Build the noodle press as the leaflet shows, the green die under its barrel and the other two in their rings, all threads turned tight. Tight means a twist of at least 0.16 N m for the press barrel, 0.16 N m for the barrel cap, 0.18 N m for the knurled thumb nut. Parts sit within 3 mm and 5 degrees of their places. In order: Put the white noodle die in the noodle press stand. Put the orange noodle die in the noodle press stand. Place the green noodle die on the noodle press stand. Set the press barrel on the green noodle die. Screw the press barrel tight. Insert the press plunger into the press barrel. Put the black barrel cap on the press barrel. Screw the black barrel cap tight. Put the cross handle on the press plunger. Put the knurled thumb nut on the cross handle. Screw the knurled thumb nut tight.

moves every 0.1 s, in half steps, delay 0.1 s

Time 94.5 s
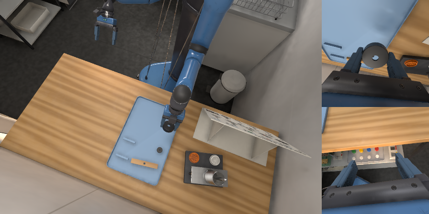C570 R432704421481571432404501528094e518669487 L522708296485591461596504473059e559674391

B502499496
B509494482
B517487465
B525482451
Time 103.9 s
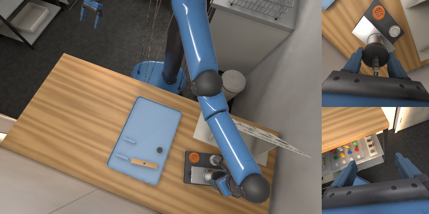C570 R404704452463571440415500553094e506669493 L568678238500600500597500523059e545622314

L496498498499614502500
L496498498500614500500
L496498500499614502500
L496498500499614502500
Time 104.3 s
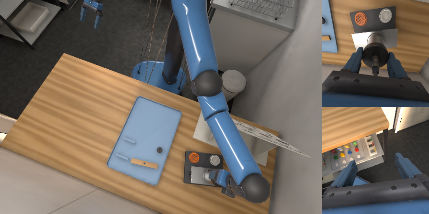C570 R405704452463571440415500553094e506669493 L568678238500600500580500440059e545623314

L496498500499616502500
L496498500499616502500
L496498500500614500500
L496498500500614500500
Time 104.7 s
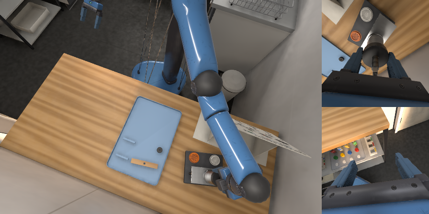C570 R405704452463571440415500553094e506669493 L568678238500600500505500400059e545623314

L496498500499614502500
L495498502499610502500
L496498503500594500500
L496498503500574500500
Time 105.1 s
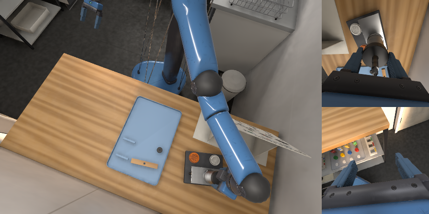C570 R405704452463571440415500553094e506669493 L568678238500600500429500430059e545623314

L496498503499542502500
hold
hold
L499498502500500500500
